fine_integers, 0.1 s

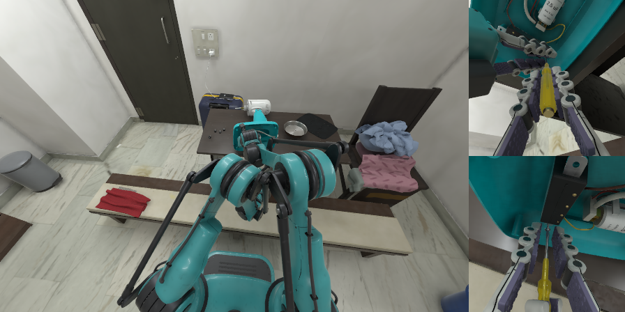R 732 14 59, 60 9 -79, 16 -99 1, 17. L 648 -11 67, 94 28 -19, 6 -68 -73, 14. Camera 51 6 766, 64 6 -77, 9 -100 0
73209,1378,5902,-29251,-2311,-9909,1718,64839,-1126,6688,-19329,5401,-14010,1435

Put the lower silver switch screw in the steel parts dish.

73227,1334,5811,-29251,-2310,-9909,1721,64994,-1096,6637,-19363,5372,-14024,0
